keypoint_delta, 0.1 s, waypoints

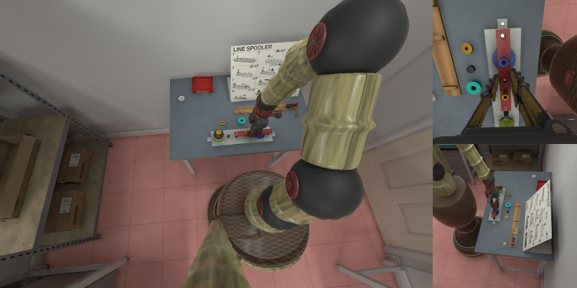R 198 833 391, 0 100 0, 9 0 -100, 27. Camera 895, 0 93 36, 100 0 0

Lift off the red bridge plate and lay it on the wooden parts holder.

R500490500500499491498499510
